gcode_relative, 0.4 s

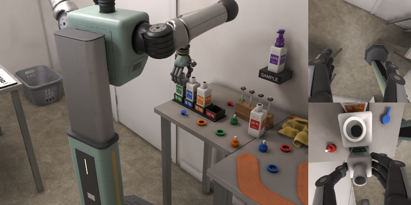R 478 -94 975, 0 1 -100, -97 26 0, 50, tips 0 -34 144, 23 34 146, 0 34 146, -23 34 146. L 442 428 1157, 0 0 -100, 0 -100 0, 126, tips 0 76 145, 23 -74 147, 0 -74 147, -23 -74 147. Base. Camera -893 -915 1720, 70 52 -48, 58 -81 -3

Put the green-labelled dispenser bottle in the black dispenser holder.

T1 G91 G1 X0.0 Y0.0 Z0.0 A0.0 B0.0 C0.0 S57.4
T1 M100 (thumb) 0.0 -11.1 1.1
T1 M100 (index) 0.0 7.6 0.1
T1 M100 (middle) 0.0 7.6 0.1
T1 M100 (ring) 0.0 7.6 0.1
